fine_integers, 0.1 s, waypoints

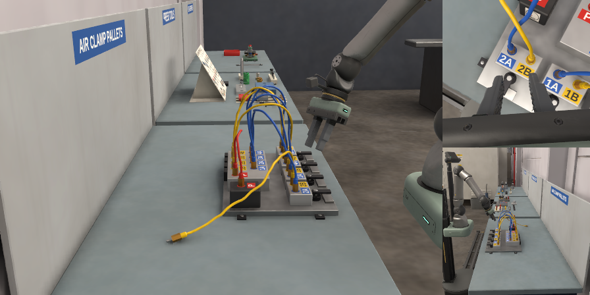R 382 -68 165, 38 27 -89, 55 -84 -2, 32. Base. Camera 587 1189 552, 3 -95 -30, -100 -3 -2
38172,-6839,16481,-27922,-8277,-6732,3221,0,0,0

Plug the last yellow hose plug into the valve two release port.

38486,-3122,20085,-30178,-5317,-3475,3221,-8,-33,5
